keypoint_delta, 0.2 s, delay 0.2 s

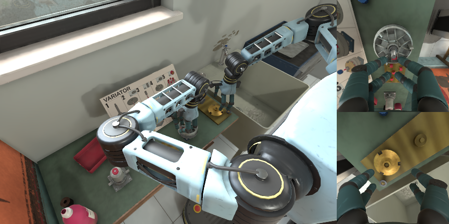R 271 614 567, 0 100 0, -9 0 100, 76, tips 18 -46 131, 19 46 131, -19 46 131, -19 -46 131. L 66 593 398, -13 98 -12, 64 0 -77, 21, tips 19 18 131, 19 -19 132, -19 -11 129, -19 12 129. Base. Camera 684, 1 78 63, 100 -1 0

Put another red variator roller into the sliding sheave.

R500500500501500495500500504t500500500i500500500m500500500r500500500 L481471469492500504499499498t500499500i500502500m500495501r500504501
